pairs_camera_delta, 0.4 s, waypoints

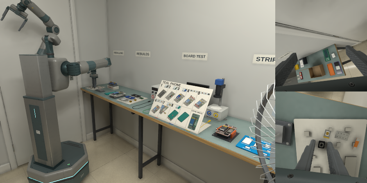R -561 -66 2149, -1 97 25, -71 -18 68, 31. L -1137 -602 1484, -67 71 24, 69 46 56, 128. Base. Camera 1345, 0 -97 -26

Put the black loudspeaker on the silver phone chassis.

R: position x=+0 y=+4 z=+1 rotation rx=+0.1 ry=+0.3 rz=+0.1 grip=-3 | L: position x=+0 y=+0 z=+0 | base forward=+0 left=+0 turn_left=+0.0
